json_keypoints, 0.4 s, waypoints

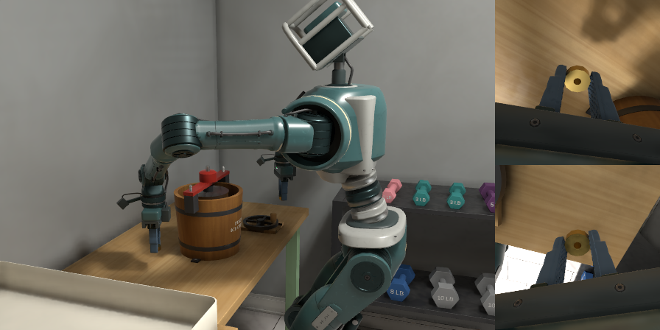R 290 -368 71, 1 1 -100, 50 -87 0, 28. L 494 226 74, 1 0 -100, 33 -94 1, 28. Base. Camera -225 1428 634, 33 -91 -23, -94 -34 -1
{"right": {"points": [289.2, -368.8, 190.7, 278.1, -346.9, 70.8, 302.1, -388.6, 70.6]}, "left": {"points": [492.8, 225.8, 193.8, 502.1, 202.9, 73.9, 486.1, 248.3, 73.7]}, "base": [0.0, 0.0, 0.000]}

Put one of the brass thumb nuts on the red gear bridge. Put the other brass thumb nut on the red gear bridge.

{"right": {"points": [333.1, -265.7, 290.7, 327.1, -256.6, 170.8, 339.5, -272.2, 170.7]}, "left": {"points": [468.8, 206.1, 329.9, 473.8, 196.6, 209.9, 465.9, 215.0, 209.8]}, "base": [0.1, 0.0, 0.000]}
